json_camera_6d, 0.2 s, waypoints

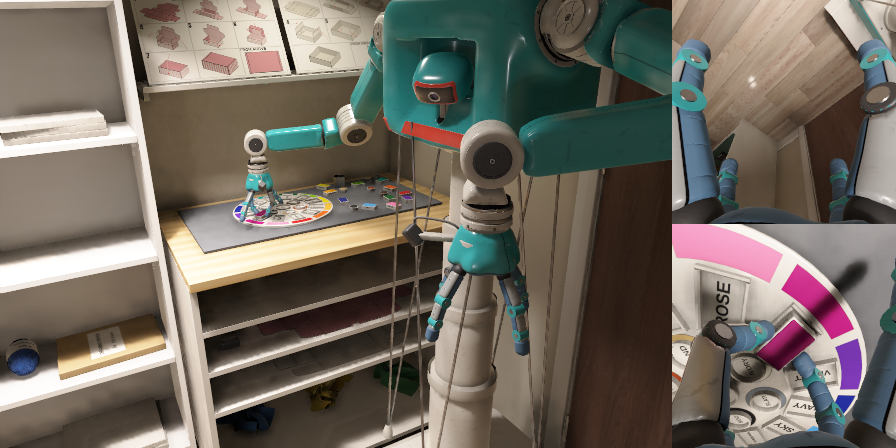R -224 -36 1580, 4 94 35, -86 -15 49, 25, tips 0 -19 123, 91 0 113, 0 19 123, -93 0 111. L 184 120 665, 4 94 35, -44 -30 85, 126, tips 0 73 123, 73 0 123, 0 -73 123, -73 0 123. Base. Camera 550, -4 -94 -35
{"right": {"position": [-0.224, -0.036, 1.580], "rotation": [-0.516, 0.320, -0.795, -0.856, -0.152, 0.495], "gripper": 0.025, "thumb": [0.000, -0.019, 0.123], "index": [0.091, 0.000, 0.113], "middle": [0.000, 0.019, 0.123], "ring": [-0.093, 0.000, 0.111]}, "left": {"position": [0.184, 0.120, 0.665], "rotation": [-0.897, 0.188, -0.401, -0.441, -0.300, 0.846], "gripper": 0.126, "thumb": [0.000, 0.073, 0.123], "index": [0.073, 0.000, 0.123], "middle": [0.000, -0.073, 0.123], "ring": [-0.073, 0.000, 0.123]}, "base": [0.000, 0.000, 0.000]}

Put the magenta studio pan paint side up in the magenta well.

{"right": {"position": [-0.224, -0.035, 1.580], "rotation": [-0.523, 0.318, -0.790, -0.851, -0.155, 0.501], "gripper": 0.021, "thumb": [0.000, -0.018, 0.123], "index": [0.090, 0.000, 0.114], "middle": [0.000, 0.018, 0.123], "ring": [-0.093, 0.000, 0.112]}, "left": {"position": [0.183, 0.120, 0.665], "rotation": [-0.897, 0.187, -0.401, -0.441, -0.300, 0.846], "gripper": 0.126, "thumb": [0.000, 0.073, 0.123], "index": [0.073, 0.000, 0.123], "middle": [0.000, -0.073, 0.123], "ring": [-0.073, 0.000, 0.123]}, "base": [-0.001, 0.000, 0.000]}
